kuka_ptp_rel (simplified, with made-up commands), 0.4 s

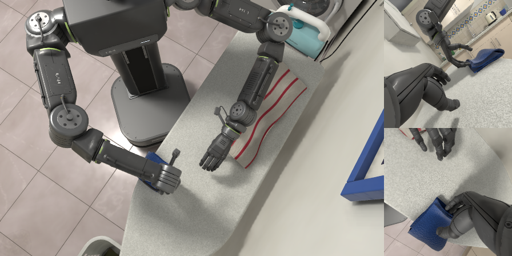R joints 96 4 -116 60 110 -77 14, 534 -22 937, -54 -40 -74, 59 45 -67, 43, tips 13 11 104, 17 67 105, 4 67 105, -11 67 102, -23 69 92. L joints 54 60 -75 104 116 -14 -45, 532 134 930, 26 -47 -85, -55 65 -53, 46, tips 13 -10 104, 18 -68 105, 3 -68 105, -10 -69 102, -23 -71 92. Torso joints 734. Camera 693 37 2003, -25 8 -96, 31 95 -1

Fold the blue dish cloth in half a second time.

R: PTP_REL {A1 1.43, A2 -1.82, A3 -0.58, A4 -3.02, A5 1.85, A6 -0.18, A7 -1.44}
R: GRIP(42.5)
L: PTP_REL {A1 0.09, A2 0.02, A3 -0.09, A4 0.06, A5 -0.07, A6 0.05, A7 0.10}
